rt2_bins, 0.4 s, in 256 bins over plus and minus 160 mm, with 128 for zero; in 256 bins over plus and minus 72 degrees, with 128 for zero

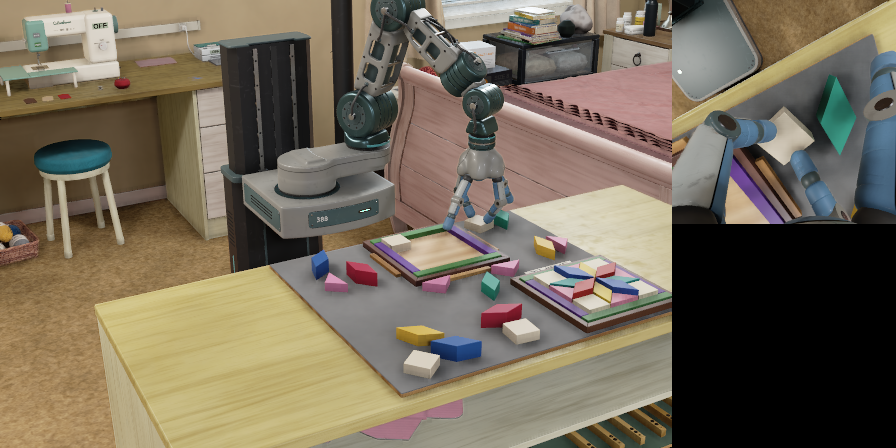R 338 304 44, 0 0 -100, 95 30 0, 28, tips 0 -24 157, 111 0 148, 0 23 157, -111 0 148. Base. Camera 1927 -815 825, -83 40 -38, 44 90 -3

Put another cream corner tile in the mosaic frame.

0 128 128 145 128 128 128 235 128 126 129 128 128 128 128 132 130 128 128 128 128 128 128
